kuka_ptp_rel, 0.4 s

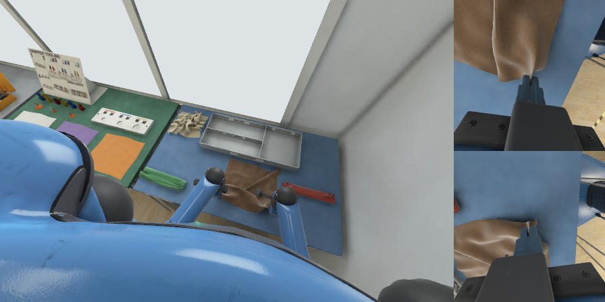R joints -19 -16 111 -1 -93 109, 329 -131 60, 3 0 -100, -100 0 -3, 2. L joints -18 -16 111 0 -93 -71, 329 134 60, 3 -1 -100, -100 0 -3, 3. Torso joints 806. Base. Camera 95 20 896, 49 15 -86, 29 -96 0

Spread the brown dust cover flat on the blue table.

R: PTP_REL {A1 0.38, A2 -1.94, A3 0.51, A4 0.96, A5 -0.55, A6 -0.30}
R: GRIP(0.5)
L: PTP_REL {A1 0.05, A2 -1.83, A3 0.40, A4 0.45, A5 -0.77, A6 -0.02}
L: GRIP(1.4)
